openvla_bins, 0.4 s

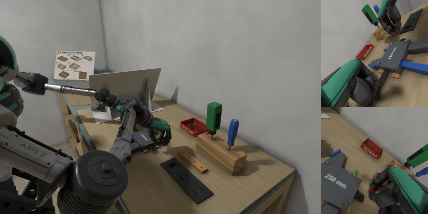R -7 142 771, 5 89 46, 85 -28 45, 8, tips 14 35 124, 21 57 126, 4 59 124, -12 53 122, -28 54 109. L -132 98 937, 26 89 36, -96 20 20, 0, tips 21 -44 80, 18 -44 123, 7 -43 74, -10 -40 66, -23 -38 59. Base. Camera 508, 0 -92 -40

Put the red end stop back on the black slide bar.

109 134 134 129 129 130 0 128 127 129 128 128 129 128 129 129 128 128 128 128 128 128 128 128 128 128 128 128 0 128 128 128 128 127 128 128 128 128 128 128 128 128 128 128 128 128 128
